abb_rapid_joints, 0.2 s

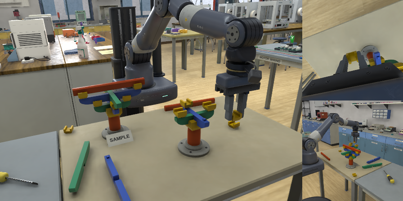R joints -6 59 40 0 81 8, 681 67 145, -1 0 -100, -4 -100 0, 29. Torso joints 482. Base. Camera 1136 -363 435, -86 34 -38, 38 92 -4
MoveAbsJ [-6.1,59.0,40.0,0.0,81.3,8.3], vmax, fine, tool0;
g_MoveTo 29.4;
Set_torso [482.2];
Set_base [0.0,0.0,0.0];

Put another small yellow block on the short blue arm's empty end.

MoveAbsJ [-2.1,54.8,44.9,-0.1,80.6,3.0], vmax, fine, tool0;
g_MoveTo 0.5;
